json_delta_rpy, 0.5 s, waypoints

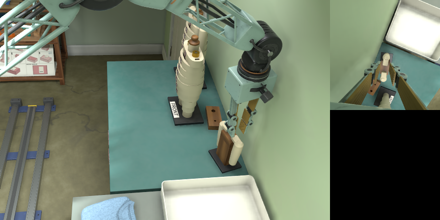R 909 -436 191, 8 3 -100, -91 42 -6, 33. Base. Camera 86 -809 1010, 57 48 -66, 68 -73 7

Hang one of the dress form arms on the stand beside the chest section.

{"arm": {"position": {"x": -1.4, "y": -0.1, "z": -33.0}, "rotation": {"roll": 0.0, "pitch": 0.0, "yaw": 0.5}}, "base": {"forward": 0.1, "left": 0.0, "turn_left": 0.0}}
